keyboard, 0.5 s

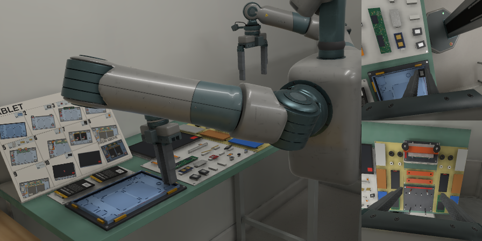R 281 347 1714, 0 100 0, 76 0 65, 128. L -74 517 1113, 11 99 -11, 68 -15 -72, 21. Base. Camera 548, -2 29 96, 100 8 0

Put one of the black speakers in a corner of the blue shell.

L> f3 x11
